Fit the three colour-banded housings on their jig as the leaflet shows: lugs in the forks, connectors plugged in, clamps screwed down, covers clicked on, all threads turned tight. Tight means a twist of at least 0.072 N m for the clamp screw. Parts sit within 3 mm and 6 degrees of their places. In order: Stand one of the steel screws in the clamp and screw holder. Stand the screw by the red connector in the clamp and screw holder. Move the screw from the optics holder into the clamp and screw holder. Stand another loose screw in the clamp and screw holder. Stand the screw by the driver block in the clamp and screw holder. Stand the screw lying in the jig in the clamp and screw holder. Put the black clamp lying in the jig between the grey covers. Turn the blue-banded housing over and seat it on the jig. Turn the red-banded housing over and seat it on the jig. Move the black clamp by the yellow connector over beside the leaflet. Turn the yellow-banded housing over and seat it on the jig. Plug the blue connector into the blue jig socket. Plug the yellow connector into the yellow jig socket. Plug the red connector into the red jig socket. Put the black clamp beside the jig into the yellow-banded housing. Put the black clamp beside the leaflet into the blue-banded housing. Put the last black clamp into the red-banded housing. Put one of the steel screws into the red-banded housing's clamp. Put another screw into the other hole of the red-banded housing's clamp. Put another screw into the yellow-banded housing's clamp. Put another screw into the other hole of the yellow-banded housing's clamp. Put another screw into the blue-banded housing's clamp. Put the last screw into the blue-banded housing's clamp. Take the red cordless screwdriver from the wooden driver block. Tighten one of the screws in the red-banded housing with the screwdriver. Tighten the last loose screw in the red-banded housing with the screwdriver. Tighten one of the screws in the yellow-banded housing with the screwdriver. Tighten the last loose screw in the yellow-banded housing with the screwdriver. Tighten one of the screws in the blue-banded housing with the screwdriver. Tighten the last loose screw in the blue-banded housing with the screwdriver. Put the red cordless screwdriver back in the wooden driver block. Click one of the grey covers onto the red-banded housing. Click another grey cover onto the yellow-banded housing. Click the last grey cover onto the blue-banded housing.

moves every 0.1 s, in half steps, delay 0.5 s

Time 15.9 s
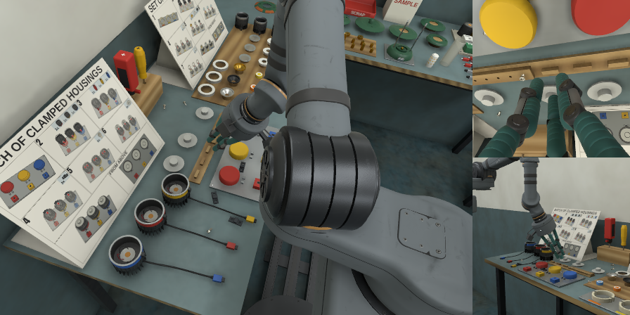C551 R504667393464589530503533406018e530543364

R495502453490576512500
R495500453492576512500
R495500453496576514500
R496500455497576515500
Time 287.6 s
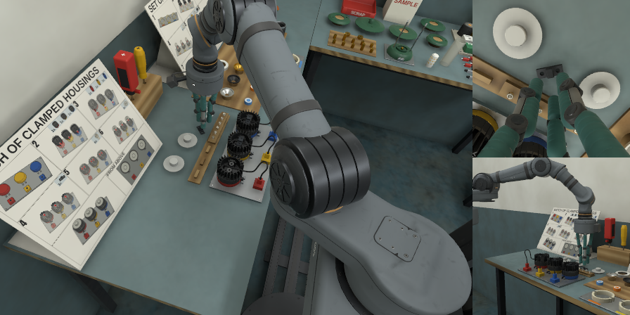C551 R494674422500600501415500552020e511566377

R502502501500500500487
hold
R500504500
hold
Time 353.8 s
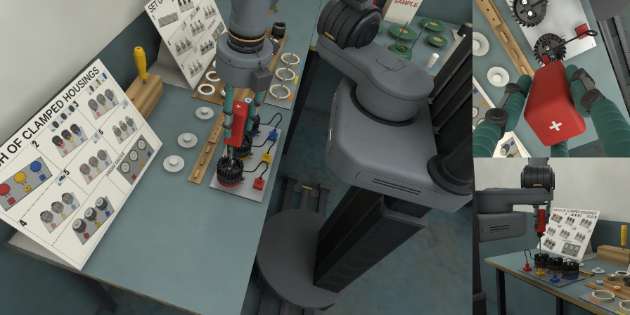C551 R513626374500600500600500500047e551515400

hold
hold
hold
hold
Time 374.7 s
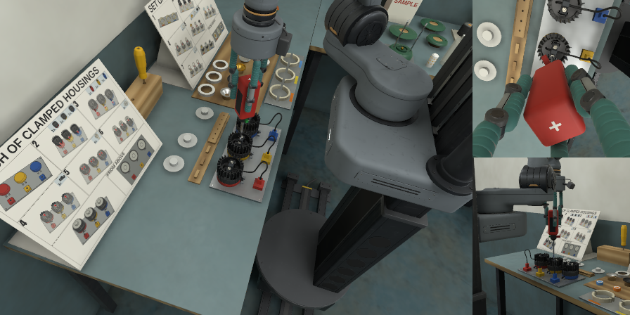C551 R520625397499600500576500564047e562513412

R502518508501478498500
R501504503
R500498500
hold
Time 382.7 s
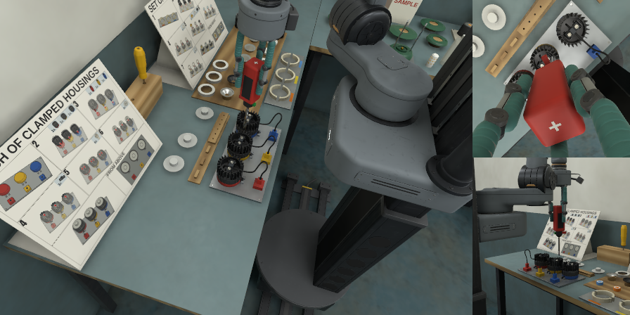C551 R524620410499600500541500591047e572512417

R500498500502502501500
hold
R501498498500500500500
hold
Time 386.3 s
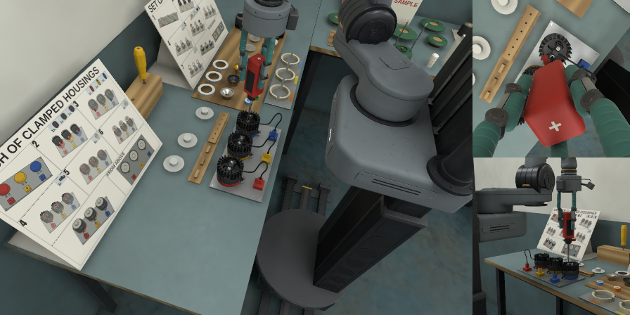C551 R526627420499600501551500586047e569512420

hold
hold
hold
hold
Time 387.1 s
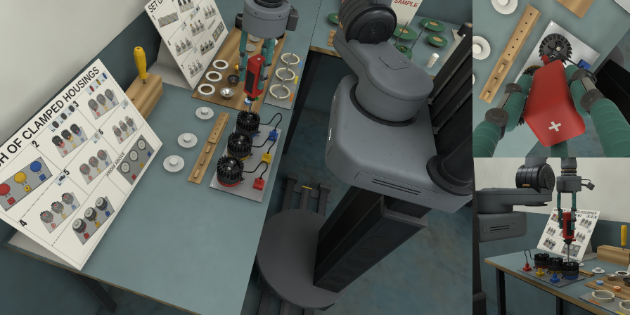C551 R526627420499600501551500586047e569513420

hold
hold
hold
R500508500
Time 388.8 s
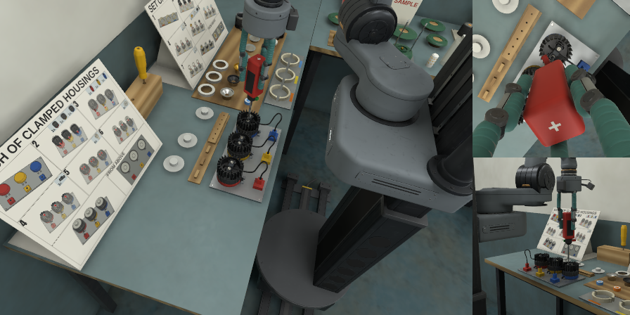C551 R526627420499600501549500587047e569513420

R500504500499494502500
R500500500499482502500
R498500499500476500500
R498498499500476500500
R500498500500484500500
R500496500
R500492500
R500488500
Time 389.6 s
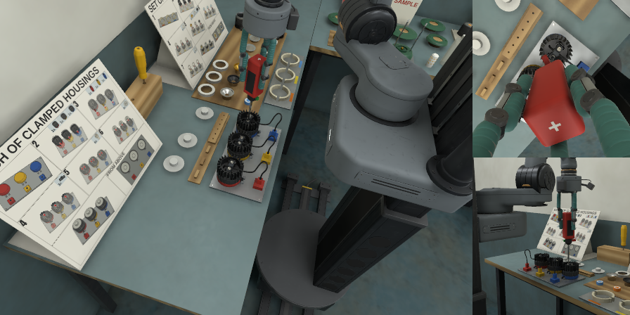C551 R527627420499600500542500591047e570513420

R500484500
R500482500500504500500
R502476504500528500500
R503474509500552500500
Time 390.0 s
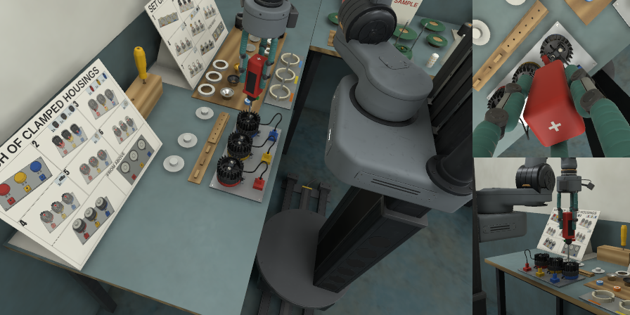C551 R526627420499600500533500594047e570513420

R505484522500566500500
R507500529500570500500e508504513
R506514523500566500500
R504520512499554502500
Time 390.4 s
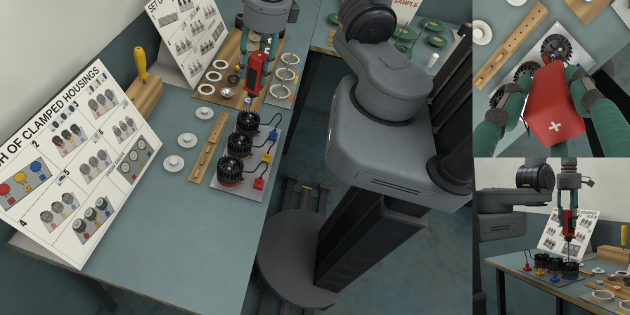C551 R526623420499600500536500593047e573512420

R501514503499532502500
R500504500
hold
hold
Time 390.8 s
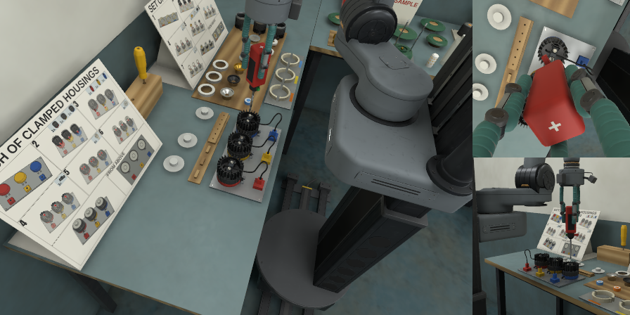C551 R527621424499600501572500569047e575512421

R503500499
R503502499
R502504501
R502504501
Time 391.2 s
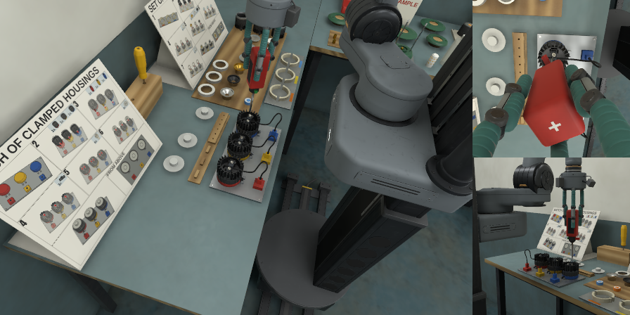C551 R528624425499600500588501548047e574512422

R502506501
R500508500
R501510498
R500512500
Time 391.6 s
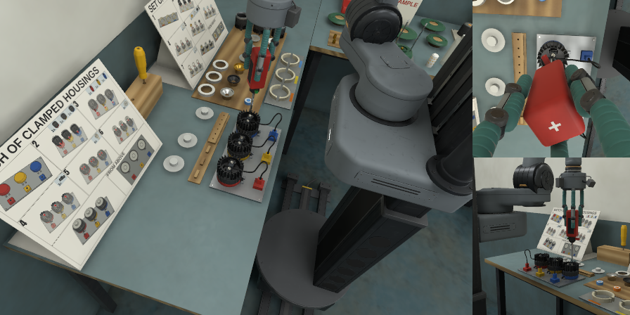C551 R528624425499600500587501548047e574512422

R500514500500500500500
R500516500
R500518500
hold
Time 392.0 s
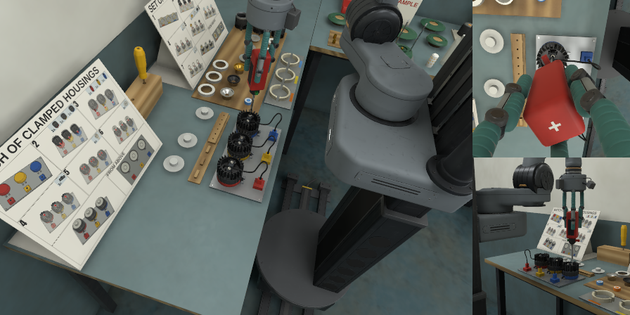C551 R528626426499600500588501548047e573513422

hold
hold
hold
hold
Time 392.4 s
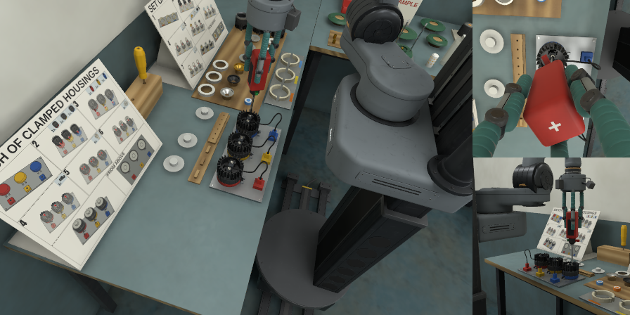C551 R528626425499600501588501548047e572513422

hold
hold
hold
hold
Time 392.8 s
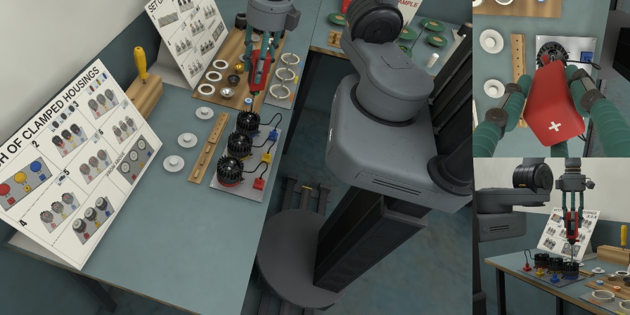C551 R528626425499600501588501548047e572513422

hold
hold
hold
R499512502
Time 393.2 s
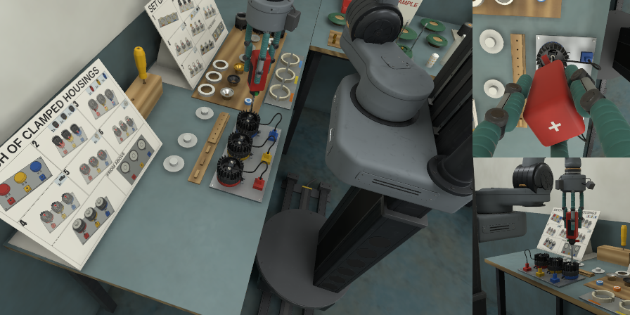C551 R528626425499600501587501548047e572513422

R500510500
R500510500
hold
hold
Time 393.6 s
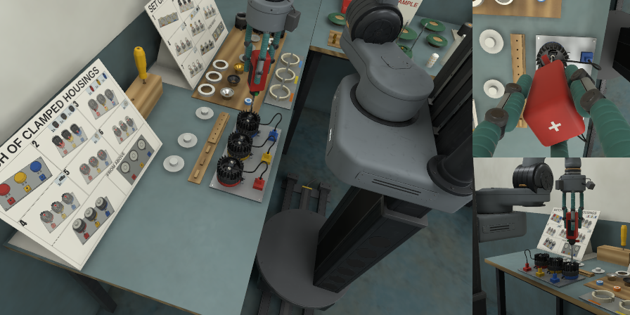C551 R528626425499600501587501548047e572513422

hold
hold
hold
hold
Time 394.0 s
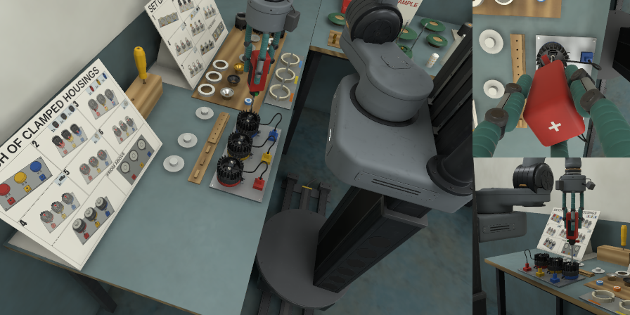C551 R528627425499600501587501548047e572513422

hold
hold
hold
hold
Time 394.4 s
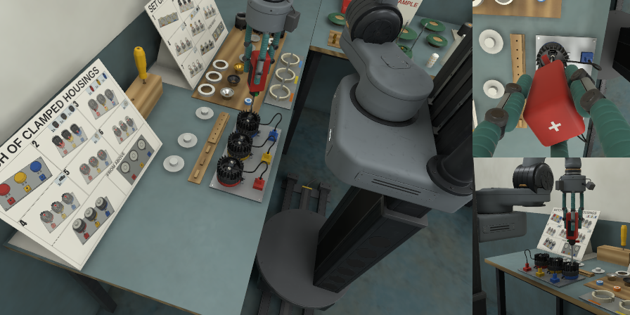C551 R528627425499600501587501548047e572513422

hold
hold
hold
hold
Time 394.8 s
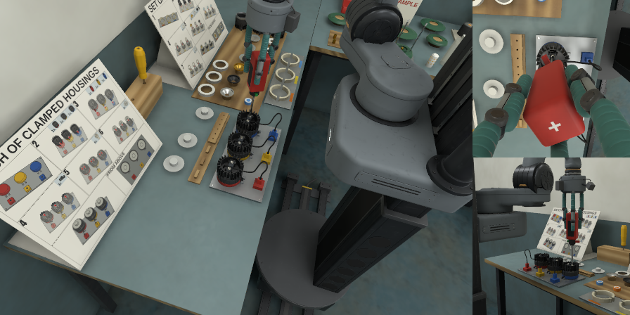C551 R528627425499600501587501549047e572513422

hold
hold
R502508501
hold
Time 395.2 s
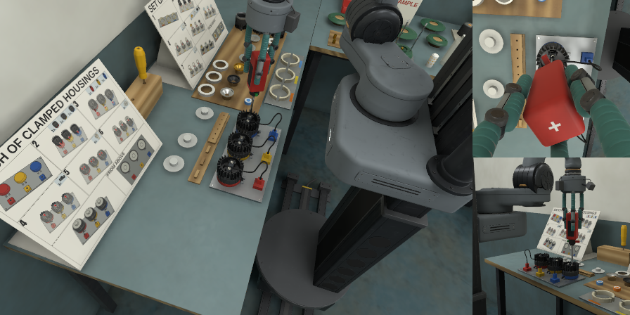C551 R528627425499600501587501549047e572513422

hold
hold
hold
hold
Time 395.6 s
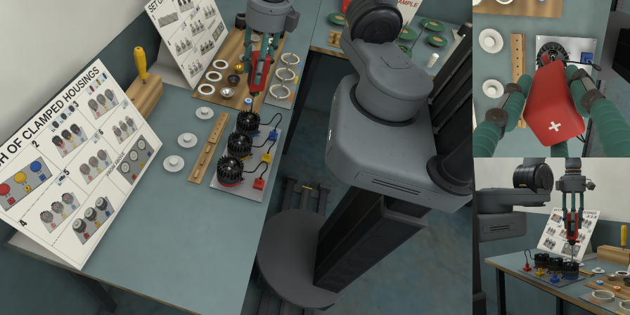C551 R528627425499600501587500550047e572513422

R500510500
hold
hold
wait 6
R500504500500494500500
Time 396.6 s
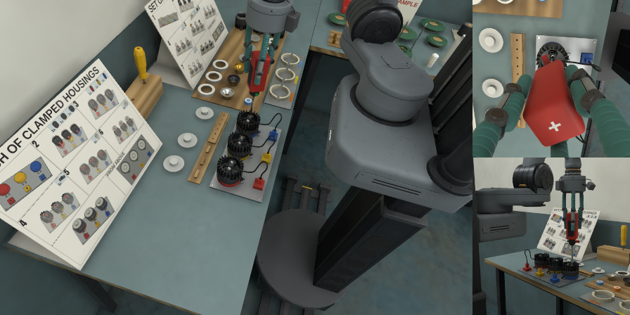C551 R528627425499600501586501550047e572513422

R500500500500482500500
R500500500500476500500
R500498500500476500500
R500496500500486500500
hold
R500492500
R500488500
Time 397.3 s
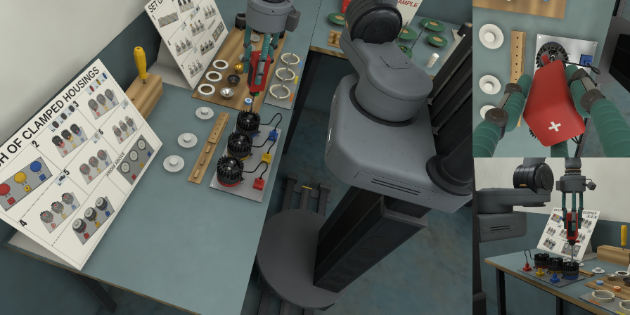C551 R528627425499600501580501559047e572513422

R500484500
R498480499500502500500
R490464501500522500500
R476450501500546500500
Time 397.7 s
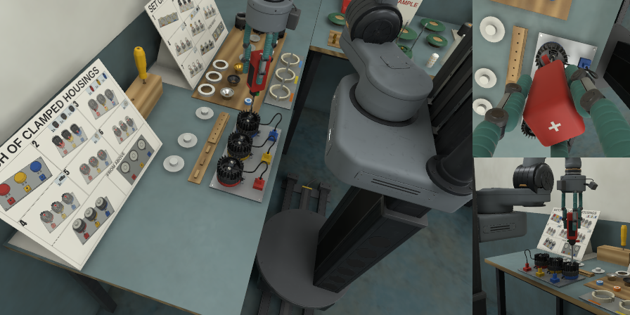C551 R528626425499600500577500564047e572513422

R446460503500560500500
R415480506500568500500
R395494507500570500500
R390498507500568500500
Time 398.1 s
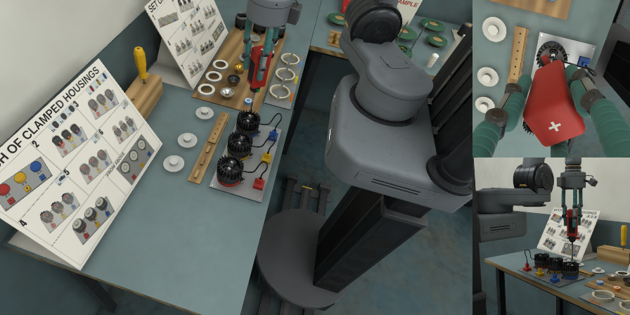C551 R528621426499600501581501559047e575512422

R395500507502568501500
R395500507502568504500
R395498507502568504500
R394498509501568503500
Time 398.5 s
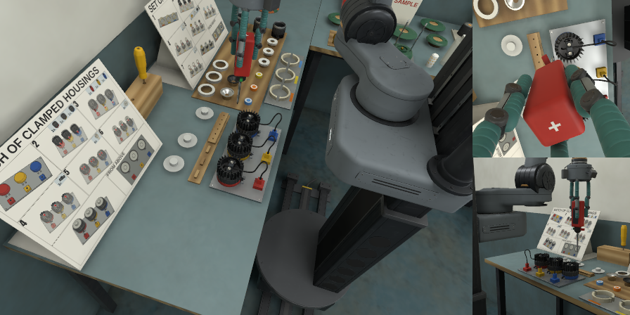C551 R511615427500600500599500514047e563514421

R392500508501568503500
R392500508501566503500
R395498507503566502500
R397498507503564502500
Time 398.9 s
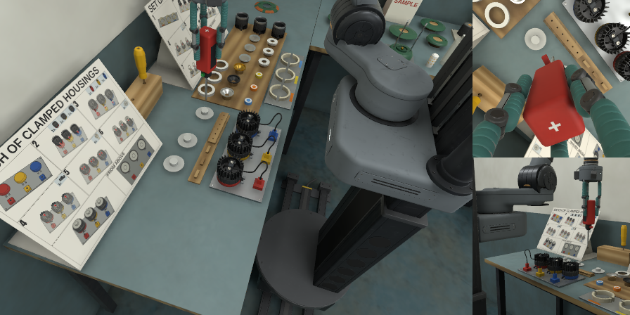C551 R488615429500600500593500463047e542520421

R406500505502558504500
R417500505502552504500
R431498507501544503500
R442498505501536503500
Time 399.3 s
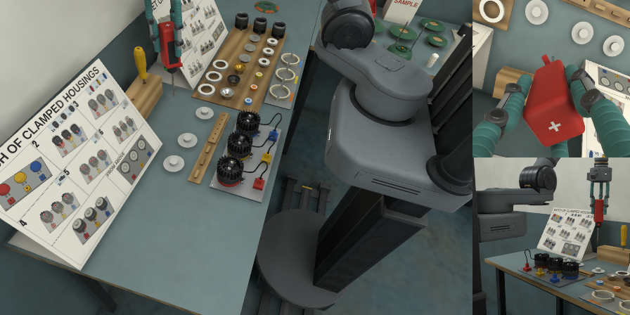C551 R468615430501600499567499426047e527527420

R452506504501534503500
R465516503502532501500
R482532502502522501500
R493540500502512501500
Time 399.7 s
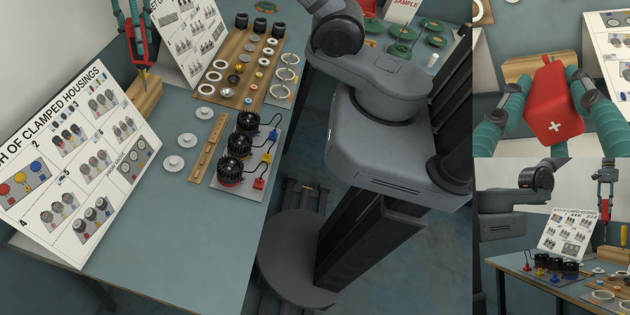C551 R448616432501600500527500404047e504543418

R500526500
hold
hold
hold
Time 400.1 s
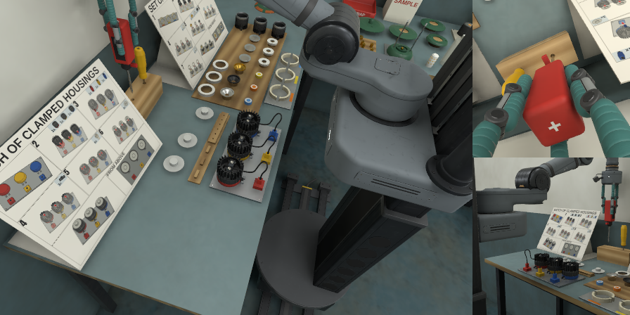C551 R440620432500600500504500400047e496555416

R502498501
R501500503502500501500
R501506503
R503514499
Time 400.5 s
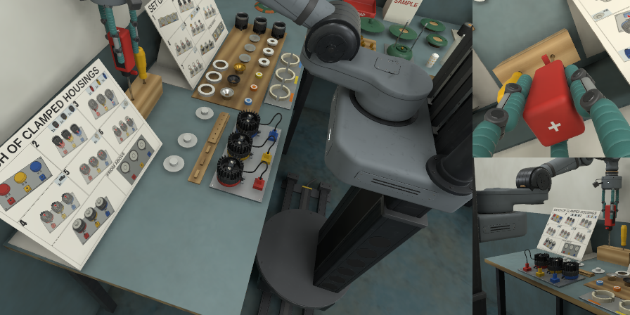C551 R440624432500600500502500400047e497554417

R502516501
R500514500
R500508500
hold
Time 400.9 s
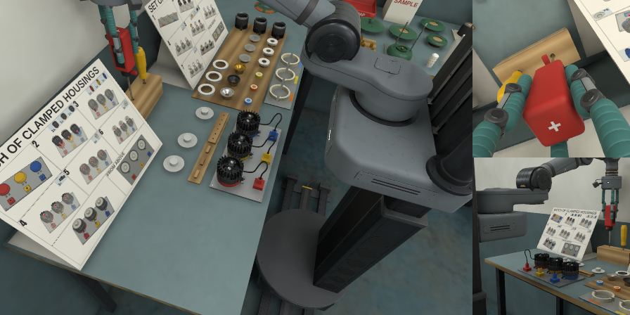C551 R440624433499600501502501400047e497553417

hold
hold
hold
R501498498
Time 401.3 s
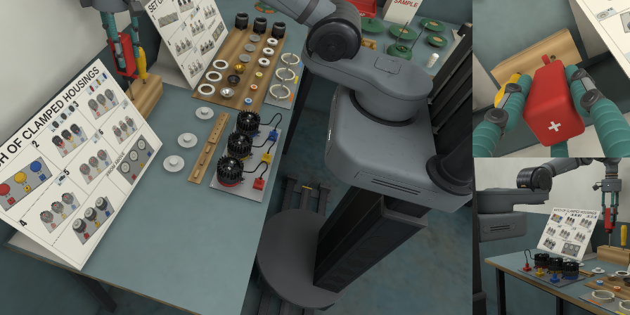C551 R440628433499600501502501400047e497554417

R501502498
R501506498
R503508499e503506507
R503506499
R502506501
R500506500
hold
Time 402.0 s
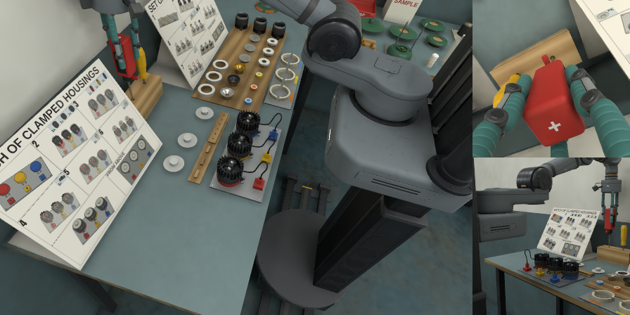C551 R440628433499600501502501400047e497554417

hold
hold
R501498498
hold
